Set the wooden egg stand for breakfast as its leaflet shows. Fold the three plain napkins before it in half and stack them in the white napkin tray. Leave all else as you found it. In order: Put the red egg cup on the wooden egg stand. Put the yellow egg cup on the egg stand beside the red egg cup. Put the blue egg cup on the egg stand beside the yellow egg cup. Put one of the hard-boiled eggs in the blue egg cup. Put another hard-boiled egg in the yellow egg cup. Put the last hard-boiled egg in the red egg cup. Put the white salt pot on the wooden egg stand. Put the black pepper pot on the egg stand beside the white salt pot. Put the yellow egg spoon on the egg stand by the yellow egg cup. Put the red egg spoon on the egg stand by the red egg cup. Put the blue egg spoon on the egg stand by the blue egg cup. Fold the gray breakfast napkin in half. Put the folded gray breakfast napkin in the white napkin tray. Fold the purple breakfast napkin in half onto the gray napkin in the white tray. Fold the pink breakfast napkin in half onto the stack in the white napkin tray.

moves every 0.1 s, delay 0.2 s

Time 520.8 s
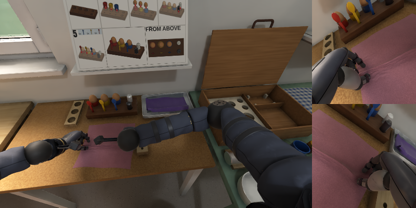C545 R468652333490599493491506599005t517538625i516573626m507543574r490541566l479539560e554589326 L419653331518598505506504400004t517459623i515423626m506457574r490460566l479461560e366569249 E488546

Rt497480500 Lt500503502
Rt497482500 Lt499505502
Lt498507502
Lt498509502
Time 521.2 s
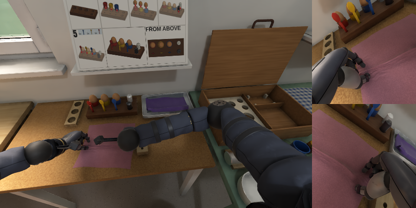C545 R468652333490599493491506599025t515518624i516573626m507543574r490541566l479539560e554589326 L419653331518598505506504400002t517457623i515423626m506457574r490460566l479461560e366569249 E488546

Lt497510502
Lt496512502
hold
Lt498508502
Lt500504502
R501502500 Lt500503502
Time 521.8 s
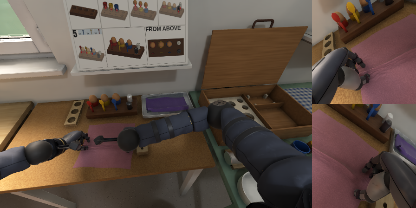C545 R468652333490599493491506599030t514513625i516573626m507543574r490541566l479539560e554589326 L419653331518598505506504400003t516458623i515423626m506457574r490460566l479461560e366569249 E488546

R501502500503500500500 Lt500503502
R500503499505500500500 Lt499506502
R500503499504500500500 Lt498507502
Lt497509502
Lt497511502
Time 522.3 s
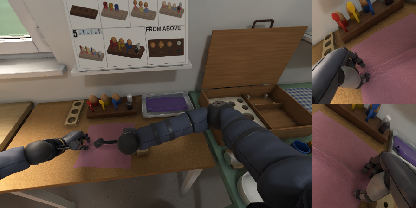C545 R468652333490599499491500600030t514513625i516573626m507543574r490541566l479539560e554590325 L419653331518598505506504400002t517457623i515423626m506457574r490460566l479461560e366569249 E488546

Lt496512502
Lt495512502
Lt498507502
Rt501509500 Lt500504502
Rt501517501 Lt501503502
Rt501516501 Lt501503502
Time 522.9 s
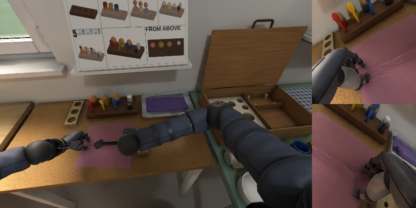C545 R468653333490599499491500600029t514515625i516573626m507543574r490541566l479539560e553590325 L419653331518598505506504400003t516458623i515423626m506457574r490460566l479461560e366569249 E488546

Rt502518500 Lt500505502
R500503503500500500500t503519499 Lt500505501
Lt499506502
Rt502514498 Lt499508502
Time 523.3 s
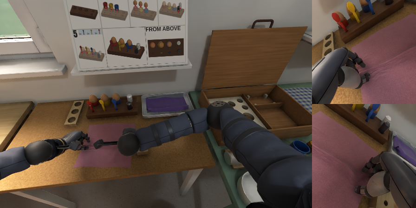C545 R468652333490599498491501600020t515525627i516575626m507543574r490541566l479539560e554590326 L419653331518598505506504400002t517457623i515422626m506457574r490460566l479461560e366569249 E488546

Lt500505502
Lt499508502
Lt498508502
Lt497510502
Lt499507502
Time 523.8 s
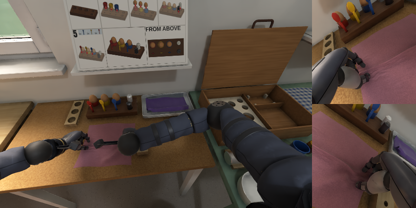C545 R468652333489599498491501600012t516532626i516575626m507543574r490541566l479539560e554590326 L419653331518598505506504400003t517458623i515423626m506457574r490460566l479461560e366569249 E488546

Lt499506502
Lt500504502
hold
R501502503 L500504499498500500500t499506502
R500502503500500500500 L500503500497500499500t498508502
R500501503499500500500 L500501501496500499500t499507502
R500500503499501499500 L500500501496500500500t500504501
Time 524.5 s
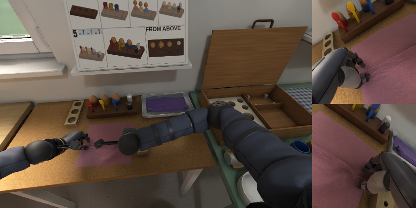C545 R468652333489599498490501600010t516534626i516575626m507543574r490541566l479539560e554590325 L419653331519598503506502400003t517458623i515423626m506457574r490460566l479461560e366568249 E488546

R500500502499501499500t500503499 L500500501497500500500
R500500501499500500500 L500499501498500500500
L500499501498500500500
L500500501
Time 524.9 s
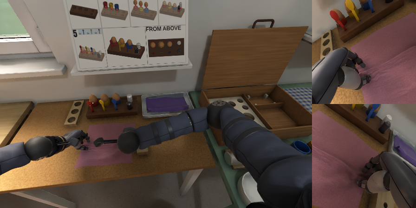C546 R468652333490599496491503600005t517539625i516574626m507543574r490541566l479539560e554589325 L419652331519598499506498400006t516462624i515423626m506457574r490460566l479461560e367567251 E488546

hold
R500500500
hold
Lt499497500i500505500
hold
Lt499496500i500506500
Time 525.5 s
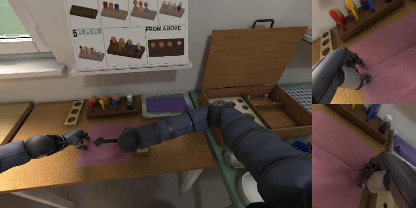C546 R468652333490599496491503600005t517539624i516574626m507543574r490541566l479539560e554589325 L419652331519598498506497400006t517461624i515423626m506457574r490460566l479461560e367567251 E488546

Lt499495500i500506500
Lt500495500i500506500
Lt500496500i500506500
Lt500497500i500507500
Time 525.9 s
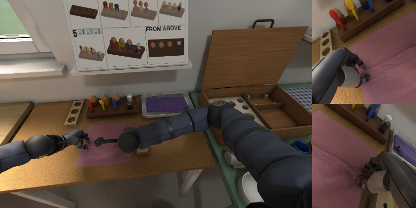C546 R468652333490599496491503600005t517539624i516575626m507543574r490541566l479539560e554589325 L419652331519598498506497400000t515456625i515430626m506457574r490460566l479461560e367567251 E488546

Li500507500
Li501508499
Li501508499
Li501507499
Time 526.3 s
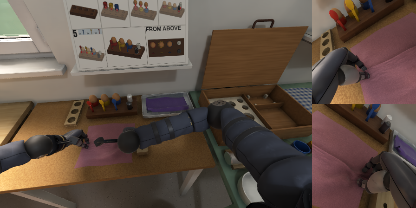C546 R468652333490599496491503600005t517539624i516575626m507543574r490541566l479539560e554589325 L419652331519598498506497400000t515454625i515437626m506456574r490460566l479461560e367567251 E488546

Li501506500
Li501507500
Li501508499
Lt500495498i501506498
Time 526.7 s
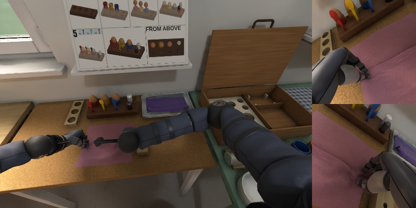C546 R468652333490599496491503600005t517539624i516575626m507543574r490541566l479539560e554589325 L419652331519598498506497400000t516456626i516441627m506456574r490460566l479461560e367567251 E488546

Lt500487496i502514496m500500499r500500499l500500499
Lt501479492i503521492m500500497r500500497l501500497
Lt502473489i504527488
Lm500500497r500500497l501499497
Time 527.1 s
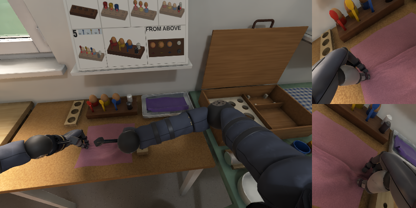C546 R468652333490599496491503600005t517539624i516575626m507543574r490541566l479539560e554589325 L419652331519598498506497400000t516457626i516443627m506456574r490460566l479461559e367567251 E488546

Lm500500497r500500497l501500497
Lm500500497r500500497l500500498
Lm500500497r500500497l500500498
Lm500500497r500500497l500500498
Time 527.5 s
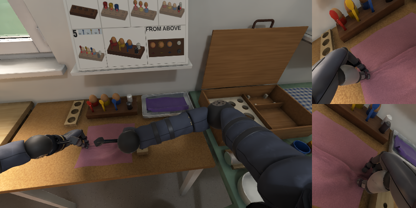C546 R468652333490599496491503600005t517539624i516575626m507543574r490541566l479539560e554589325 L419652331519598498506497400000t516456625i517443627m506456570r490460561l479461555e367567251 E488546

Lm500500497l500499498
Lm500500497r500499498l500499498
Lm500500497
Ll500499499
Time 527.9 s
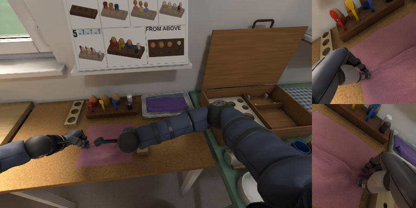C546 R468652333490599496491503600005t517539624i516575626m507543574r490541566l479539560e554589325 L419652331519598498506497400000t516456625i517443627m506456566r491460558l479460553e367567251 E488546

Lm500499498r499499499
Ll500499499
Lr499499499
Lr500498499
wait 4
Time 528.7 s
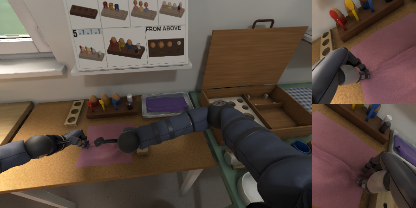C546 R468652333490599496491503600005t517539624i516575626m507543574r490541566l479539560e554589325 L419652331519598498506497400000t516456625i517443627m506455563r490457556l478458551e367567251 E488546

R500501500501500500500
R500502500502500500500
R500503499503500500500
R500503499
R501503499501500500500
hold
